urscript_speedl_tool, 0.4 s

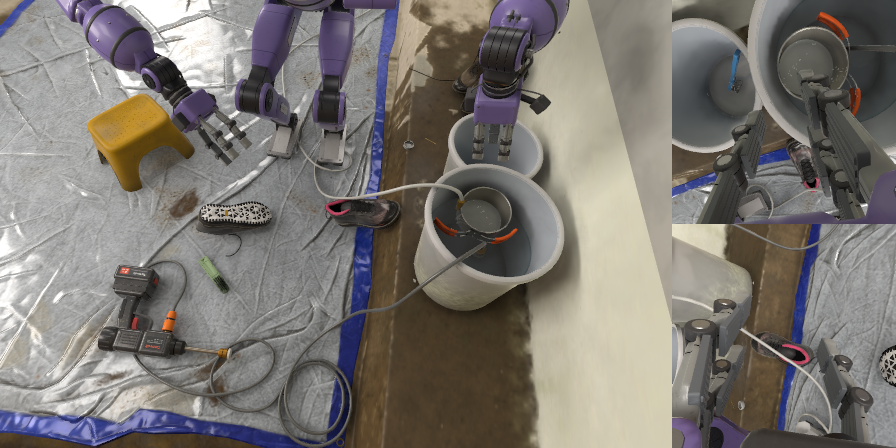R -253 836 679, 64 58 -51, -60 79 14, 70. L 370 694 601, 26 96 -3, -30 5 -95, 38. Camera 1265, 2 87 49, 100 -3 0

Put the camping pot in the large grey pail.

halt
